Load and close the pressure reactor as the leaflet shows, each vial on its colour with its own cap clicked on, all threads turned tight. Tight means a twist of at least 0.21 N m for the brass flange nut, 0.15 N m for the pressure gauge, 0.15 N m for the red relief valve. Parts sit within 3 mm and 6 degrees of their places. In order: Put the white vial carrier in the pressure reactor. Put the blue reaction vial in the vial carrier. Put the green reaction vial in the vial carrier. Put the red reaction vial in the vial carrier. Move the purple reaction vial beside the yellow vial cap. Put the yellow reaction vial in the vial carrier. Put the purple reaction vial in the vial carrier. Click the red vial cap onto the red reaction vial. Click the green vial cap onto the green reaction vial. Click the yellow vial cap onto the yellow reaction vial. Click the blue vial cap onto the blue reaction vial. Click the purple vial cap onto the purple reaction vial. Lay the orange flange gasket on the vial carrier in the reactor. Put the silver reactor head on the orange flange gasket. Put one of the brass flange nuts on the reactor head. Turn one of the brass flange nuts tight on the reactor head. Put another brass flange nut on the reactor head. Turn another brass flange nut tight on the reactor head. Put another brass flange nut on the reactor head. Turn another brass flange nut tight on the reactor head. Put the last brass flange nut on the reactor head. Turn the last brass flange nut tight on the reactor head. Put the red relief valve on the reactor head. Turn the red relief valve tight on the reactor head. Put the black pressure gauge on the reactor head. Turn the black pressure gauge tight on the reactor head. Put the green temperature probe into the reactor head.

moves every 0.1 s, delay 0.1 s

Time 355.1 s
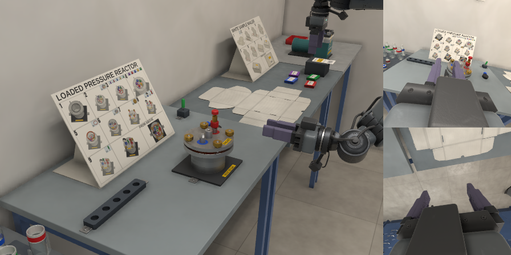C527 R620611644500600500547500588094e703560612 L549623493408496539539501592030e633548461

hold
hold
L499500501500500500504
L496499507502500497500
L490498515505500494500
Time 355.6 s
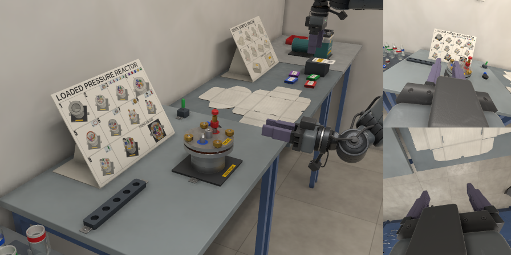C527 R620611644500600500547500588094e703560612 L549623494408496539539501592030e633548461

L481497527509500489500
L473496539512500483500
L470495546515499479500
L470496547517497476500
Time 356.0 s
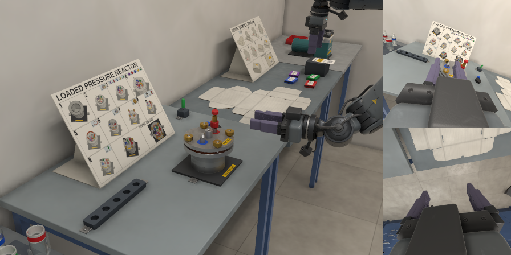C527 R620611644500600500547500588094e703560612 L542622503408504539538487591034e629546456

L475499540520493471500
L482502529524490466500e494500497
L489505520525487464500e495500498
L491506516524483464500e497503501
